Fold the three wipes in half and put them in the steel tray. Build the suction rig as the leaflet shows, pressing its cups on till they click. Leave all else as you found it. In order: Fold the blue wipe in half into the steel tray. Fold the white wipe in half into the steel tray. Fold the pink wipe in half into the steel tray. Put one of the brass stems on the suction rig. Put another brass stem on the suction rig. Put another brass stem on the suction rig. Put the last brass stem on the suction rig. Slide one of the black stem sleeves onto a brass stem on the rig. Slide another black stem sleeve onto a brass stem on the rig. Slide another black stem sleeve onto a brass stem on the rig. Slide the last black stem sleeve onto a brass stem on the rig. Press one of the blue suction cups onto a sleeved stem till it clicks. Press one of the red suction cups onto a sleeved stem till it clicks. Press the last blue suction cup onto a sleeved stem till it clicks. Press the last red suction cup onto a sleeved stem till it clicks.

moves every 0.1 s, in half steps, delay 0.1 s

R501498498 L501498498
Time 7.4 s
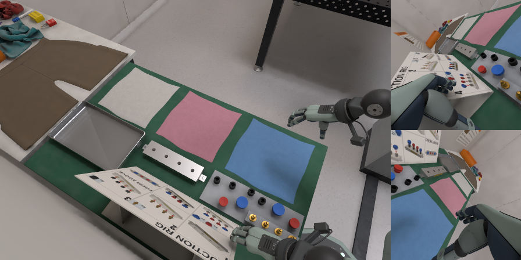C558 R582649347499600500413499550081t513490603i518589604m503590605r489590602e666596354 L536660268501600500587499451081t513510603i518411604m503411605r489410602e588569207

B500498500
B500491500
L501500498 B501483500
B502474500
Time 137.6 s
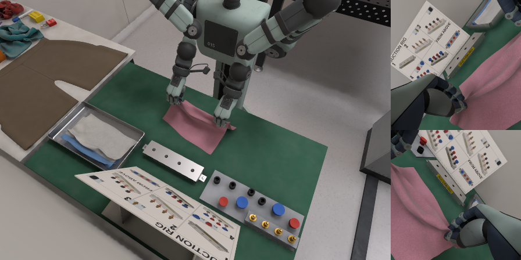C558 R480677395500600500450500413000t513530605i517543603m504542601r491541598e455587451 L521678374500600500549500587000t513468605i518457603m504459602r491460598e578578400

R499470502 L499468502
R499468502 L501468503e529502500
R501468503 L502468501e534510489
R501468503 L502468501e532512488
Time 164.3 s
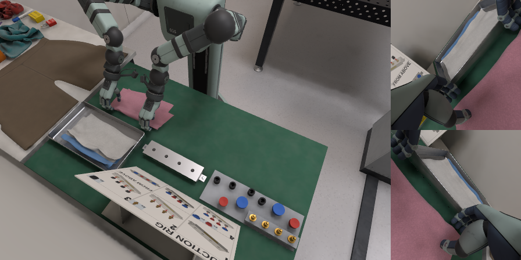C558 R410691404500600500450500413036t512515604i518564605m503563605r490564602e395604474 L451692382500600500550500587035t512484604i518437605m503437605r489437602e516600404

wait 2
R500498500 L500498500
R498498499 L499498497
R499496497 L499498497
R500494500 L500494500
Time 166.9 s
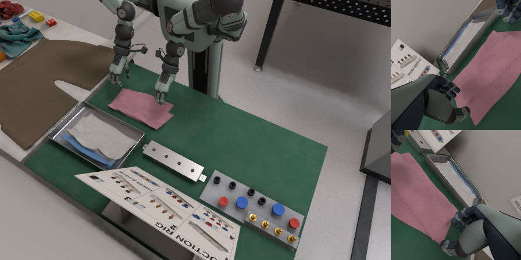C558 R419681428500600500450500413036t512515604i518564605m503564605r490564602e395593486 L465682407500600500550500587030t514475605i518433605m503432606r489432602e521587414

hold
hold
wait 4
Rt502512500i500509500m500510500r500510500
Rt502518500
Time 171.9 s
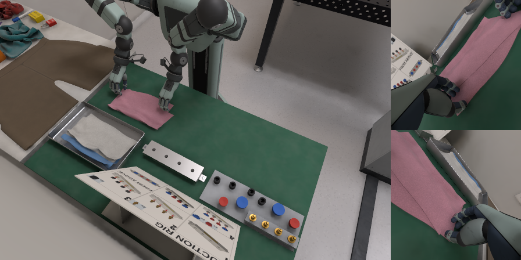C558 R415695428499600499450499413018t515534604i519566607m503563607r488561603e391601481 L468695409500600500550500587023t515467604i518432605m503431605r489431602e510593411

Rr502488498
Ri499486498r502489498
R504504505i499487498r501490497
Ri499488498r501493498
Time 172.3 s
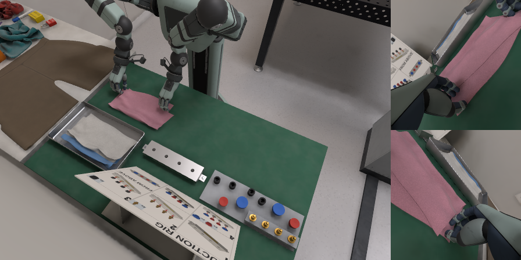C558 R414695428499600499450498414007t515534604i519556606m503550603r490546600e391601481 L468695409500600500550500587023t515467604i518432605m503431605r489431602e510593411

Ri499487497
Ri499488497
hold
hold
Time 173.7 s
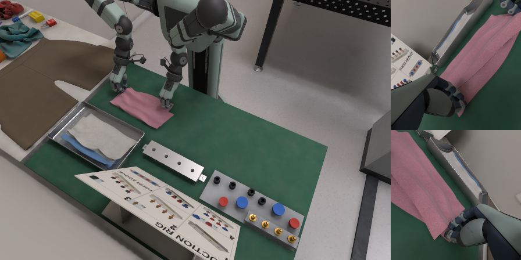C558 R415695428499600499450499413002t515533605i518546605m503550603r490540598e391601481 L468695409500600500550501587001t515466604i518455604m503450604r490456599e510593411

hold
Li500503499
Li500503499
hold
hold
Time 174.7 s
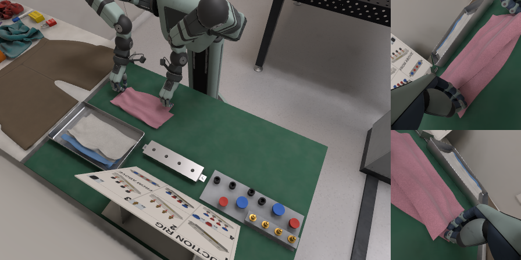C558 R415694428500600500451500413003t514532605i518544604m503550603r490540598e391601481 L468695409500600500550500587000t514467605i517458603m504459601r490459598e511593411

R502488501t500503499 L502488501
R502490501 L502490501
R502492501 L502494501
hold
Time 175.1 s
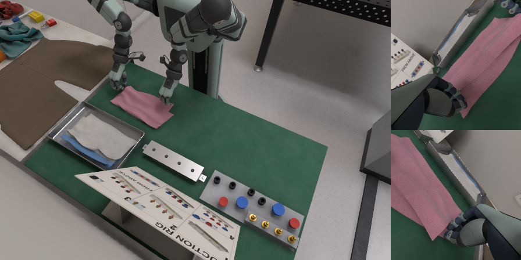C558 R415691429499600500451499413003t514531605i518544604m503550603r490540598e391599483 L468692409500600500550500587000t514467605i517458603m504459601r490459598e513591412

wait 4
Rm501489497
hold
Rm501492498
hold
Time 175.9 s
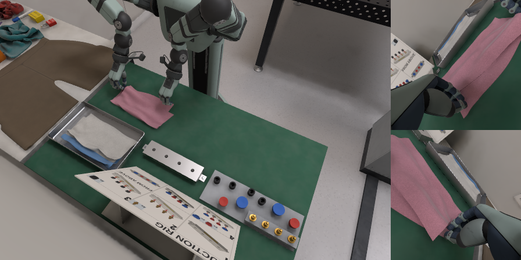C558 R415691429499600500451499413000t514531605i518544604m503543602r490540598e391599483 L468692409500600500550500587000t514467605i517458603m504459601r490459598e513591412

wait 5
Lt499500500i500489502m500488504r500487504
Lt499500500m500489503
L502498501t500500501i500488502m500488503r501487504
Lt501500500i500487502m500488502r500487502
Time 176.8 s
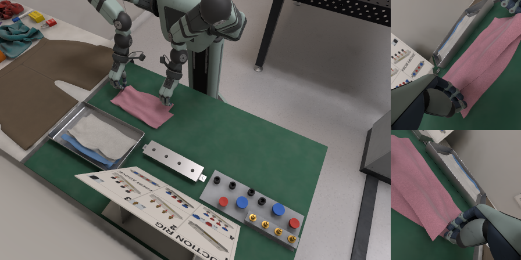C558 R415691429499600500451499413000t514531605i518544604m504542602r490540598e391599483 L468692409500600500550500587004t514467605i517451604m504451603r490451601e513591412

Li500487501m500488502r500488501
Li500487500m500488501r499488500
Li500488500m500488500r499488499
Lm500490500
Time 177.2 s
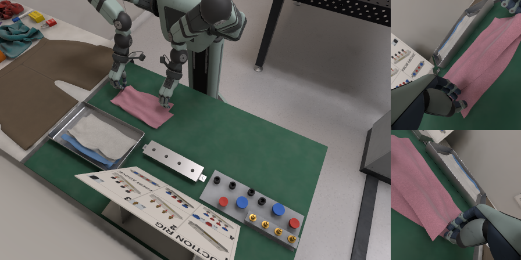C558 R415691429499600500451499413000t514531605i518544604m504542602r490540598e391599483 L468692409500600500550500587018t515467605i517436606m504438606r490436603e513591412

hold
hold
hold
hold
L501502503
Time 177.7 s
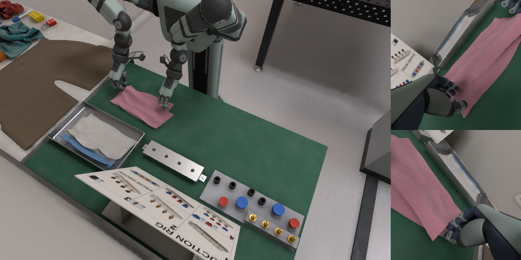C558 R415691429499600500451499413000t514531605i518544604m504542602r490540598e391599483 L468692409500600500550500587027t515467605i518428606m504428606r489428602e513591412

L501504506501500498500
L501506506
L501504506
L502504504
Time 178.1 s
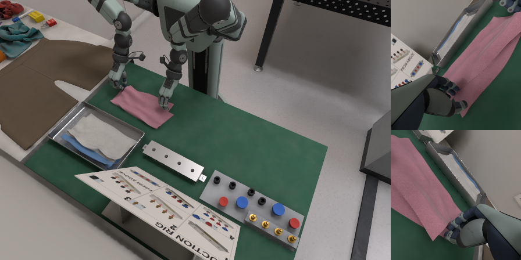C558 R415691429499600500451499413000t514531605i518544604m504542602r490540598e391599483 L468693410501600500550499587027t515467605i518428606m504428606r489428602e512591413

L502504504
hold
hold
L501500503
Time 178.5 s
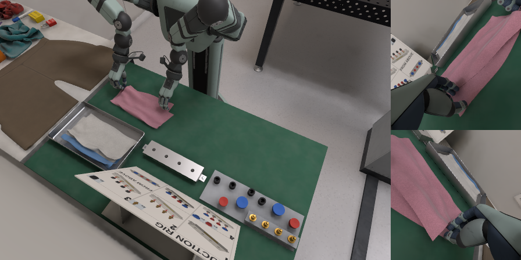C558 R415691429499600500451499413000t514531605i518544604m504542602r490540598e391599483 L468694410501600500550499587027t515467605i518428606m504428606r489428602e511592413

hold
L502500501
L502504501
L502510501
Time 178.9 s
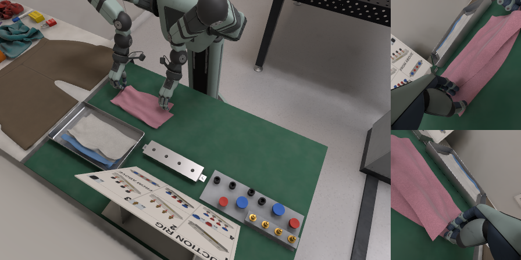C558 R415691429499600500451499413000t514531605i518544604m504542602r490540598e391599483 L468694410501600500550499587027t515467605i518428606m504428606r489428602e511592413

L502512501
L502508501
L502508501
hold
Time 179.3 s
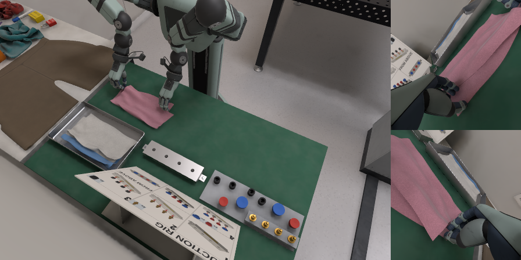C558 R415691429499600499451499413000t514531605i518544604m504542602r490540598e391599483 L468696410500600500550500587027t515467604i517428606m504428605r489428602e509593412

hold
R500500500501500498500 L502506501
hold
hold
L502504501
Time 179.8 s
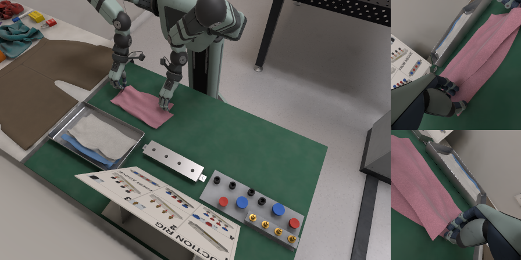C558 R415691429500600500451500413000t514531605i518544604m504542602r490540598e391599484 L468695410500600500550500587027t515467605i517428606m504428605r489428602e509593412

hold
hold
L502506501
hold
hold
Li500507499m500506500r500506500
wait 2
Lt500499500
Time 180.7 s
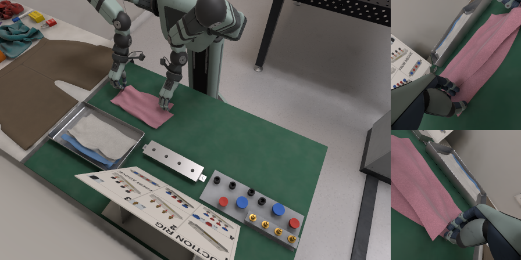C558 R415691429500600500451500413000t514531605i518544604m504542602r490540598e391599484 L468695410500600500550500587024t514468605i517433605m504430605r489432602e509593412

hold
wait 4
Li500505501m500508500r500506500
hold
hold
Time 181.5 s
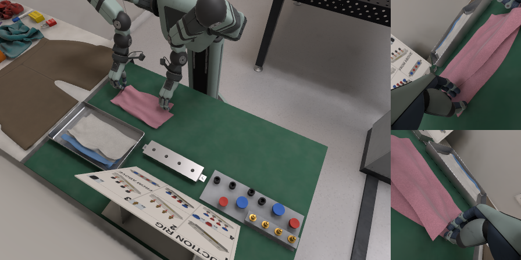C558 R415691429500600500451500413000t514531605i518544604m504542602r490540598e391599484 L468695410500600500550500587020t514468605i517437605m503433606r489436602e509593412

hold
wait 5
Li500508500m500511500r500508500
hold
Lm500512499
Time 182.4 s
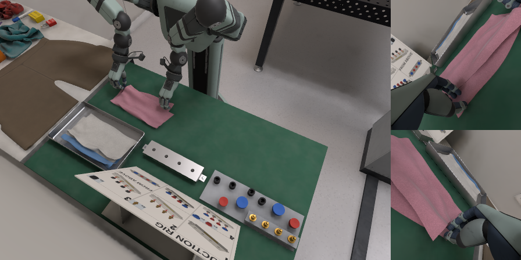C558 R415691429500600500451500413000t514531605i518544604m504542602r490540598e391599484 L467695410500600500550500587018t514468605i517440606m503436606r489440602e509593412

hold
hold
hold
hold
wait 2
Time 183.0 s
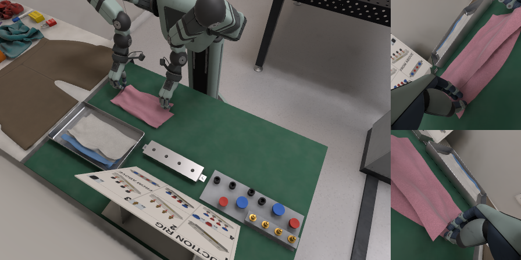C558 R415691429500600500451500413000t514531605i518544604m504542602r490540598e391599484 L467695410500600499550501587011t514467605i517447606m503440607r489447602e509593412

Lt500498499i500506499m500511498r500505500
Lm500511499
Lm500511499
Li500502500m500511499
Lr500501500
hold
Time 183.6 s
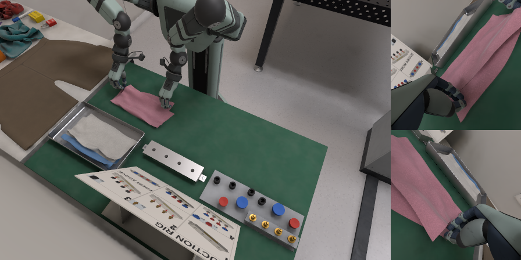C558 R415691429500600500451500413000t514531605i518544604m504542602r490540598e391599484 L467695410500600499550501587005t515465604i517453605m503443608r489452602e509593412

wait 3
Li500507496r501509495
Lm501516493
Li500507496r501507495
Li500505497m501515493
L504504505503500499500m500506496
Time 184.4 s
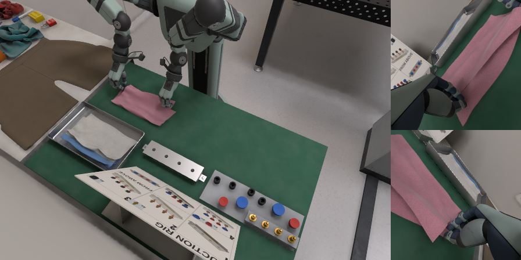C558 R415691429500600500451500413000t514531605i518544604m504542602r490540598e391599484 L467696410500600499550500587000t514465604i518457603m503455603r490461597e509593412

Lm500503498
Lt500501501
hold
hold
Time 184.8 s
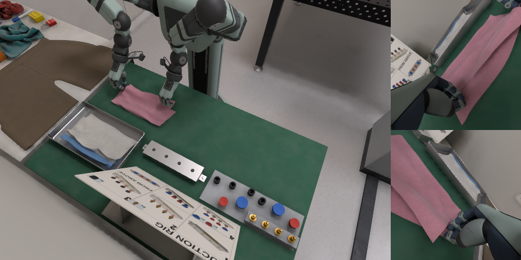C558 R415691429500600500451500413000t514531605i518544604m504542602r490540598e391599484 L468696410500600500550500587000t514464604i518457603m504461600r490461596e510593412

L503500502
L503496502
L502492504
L501486503i499505498
L502484501
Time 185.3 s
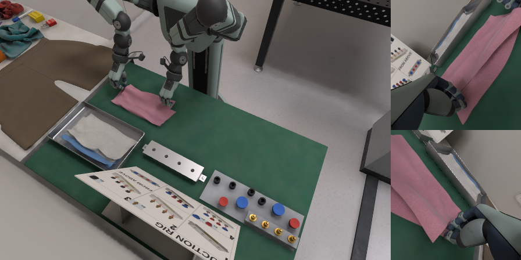C558 R415691429500600500451500413000t514531605i518544604m504542602r490540598e391599484 L468695411501600501550499587000t514467605i518458602m504461599r490461596e510592412

L502486501
L502490501
L502492501
hold
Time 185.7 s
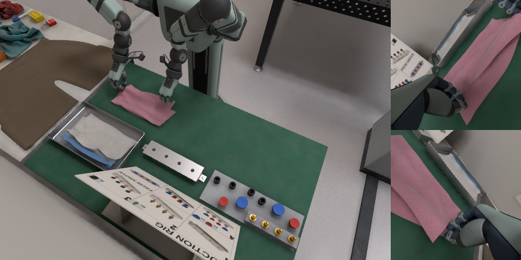C558 R415691429500600500451500413000t514531605i518544604m504542602r490540598e391599484 L468692410500600501550499587000t514468605i518459602m504461599r490461596e512590413

hold
hold
Lt499514500i500494504m500491506r499488506
Lt498522500i500494503
Lt497528500i500494503
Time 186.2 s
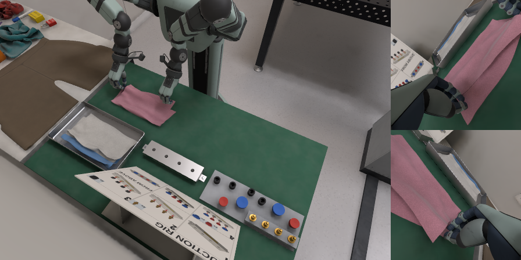C558 R415691429500600500451500413000t514531605i518544604m504542602r490540598e391599484 L468692410501600501550499587003t513472605i518457604m503457602r490456599e513590413

Lt497523499
hold
hold
hold
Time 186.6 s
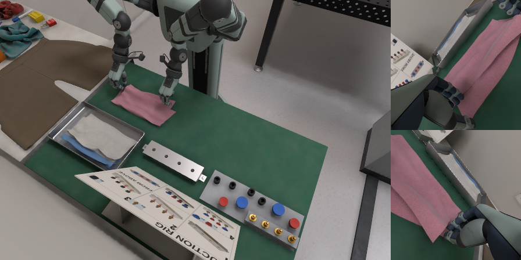C558 R415691429500600500451500413000t514531605i518544604m504542602r490540598e391599484 L468692410500600501550499587033t510498605i518452606m504452605r489450602e513590413

Lt500501500
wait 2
Lt501496500i500506497m500506497r501508497
hold
Lt501496500i500505498
Lr500503499
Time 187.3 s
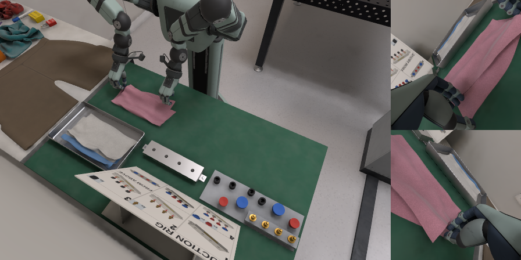C558 R415691429500600500451500413000t514531605i518544604m504542602r490540598e391599484 L468692410501600501550499587028t511497604i518457603m504456603r490455600e513590413

hold
hold
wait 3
L500502500
L499504497497500501500
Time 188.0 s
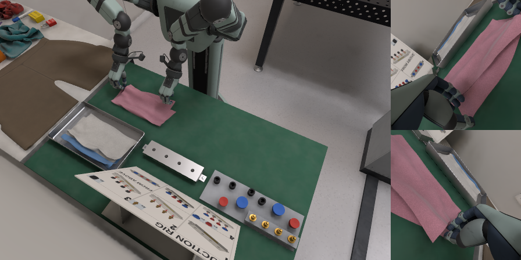C558 R415691429500600500451500413000t514531605i518544604m504542602r490540598e391599484 L468692410500600501550499587024t511495604i518458603m504458602r490458599e513590413

L497506493
L497506491499500502500
L498506492499500502500
L499506494
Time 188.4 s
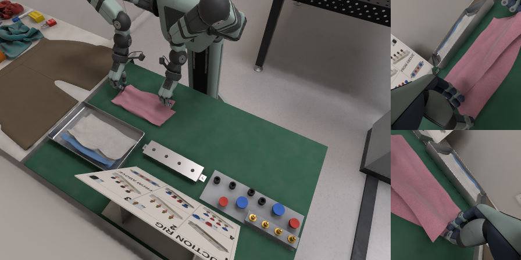C558 R415691429500600500451500413000t514531605i518544604m504542602r490540598e391599484 L467693409500600499550501587024t511495604i518458603m504458602r490458599e512591412

L498504496
L499502497499500502500
L500502500
hold
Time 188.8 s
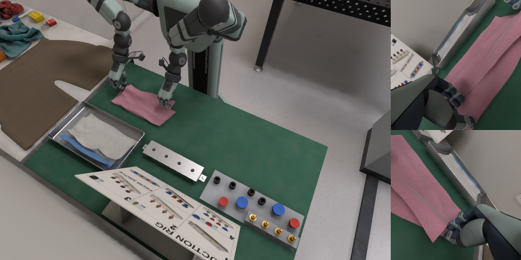C558 R415691429500600500451500413000t514531605i518544604m504542602r490540598e391599484 L466694407499600499550502587024t511495604i518458603m504458602r490458599e512592412

hold
L502498501
hold
L502504501
L502510501
L502510501
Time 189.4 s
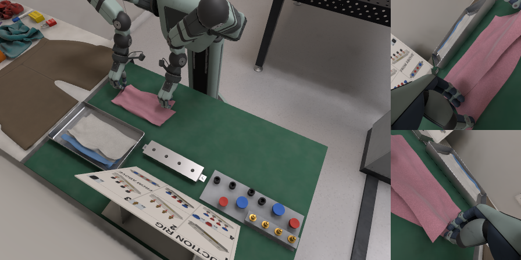C558 R415691429500600500451500413000t514531605i518544604m504542602r490540598e391599484 L466695407499600499550501587024t511495604i518458603m504458602r490458599e511593411

L502506501
L502506501
hold
hold
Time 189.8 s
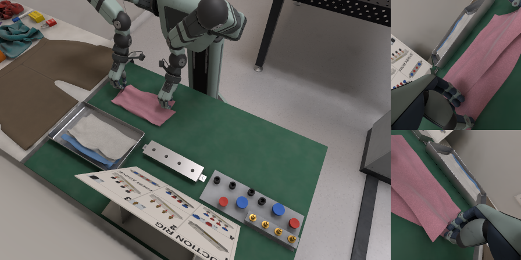C558 R415691429500600500451500413000t514531605i518544604m504542602r490540598e391599484 L466696407499600499550501587025t511496604i518458603m504458602r490458599e511594411

L502504501
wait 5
Lt502491500
hold
hold
L502502501
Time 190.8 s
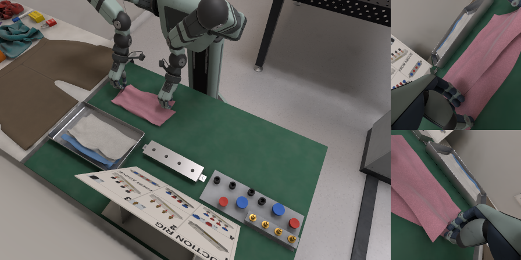C558 R415691429500600500451500413000t514531605i518544604m504542602r490540598e391599484 L466696408500600499550501587023t511494604i518458603m504458602r490458599e511594411

hold
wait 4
Lt502485500
hold
hold
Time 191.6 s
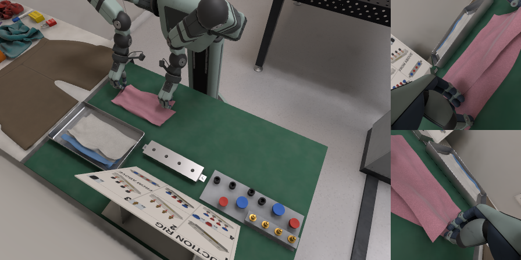C558 R415691429500600500451500413000t514531605i518544604m504542602r490540598e391599484 L467696408500600499550501587022t511492604i518458603m504458602r490458599e511594411

L499504497
Lt502489500
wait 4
L499502497
L499500497
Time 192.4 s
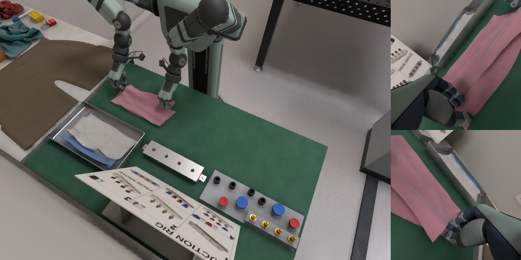C558 R415691429500600500451500413000t514531605i518544604m504542602r490540598e391599484 L466695408500600500550500587018t511489605i518458603m504458602r490458599e511593411

hold
hold
L502500501
hold
